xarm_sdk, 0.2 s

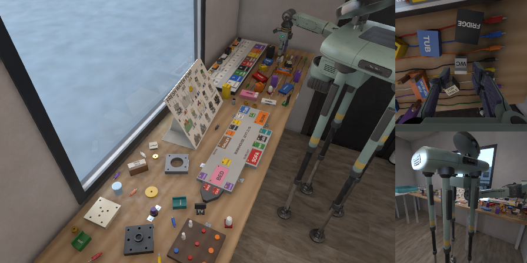R 672 -340 878, 0 0 -100, 20 -98 0, 48. Base. Camera -239 1324 1814, 53 -50 -69, -69 -72 0
arm.set_servo_cartesian([672.4, -339.9, 878.3, -179.9, 0.0, 11.7])
arm.set_gripper_position(339)
base.move(0.0, 0.0, 0.0)

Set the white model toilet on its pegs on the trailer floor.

arm.set_servo_cartesian([672.4, -338.5, 851.3, -179.9, 0.0, 11.2])
arm.set_gripper_position(296)
base.move(-0.1, 0.1, 0.0)
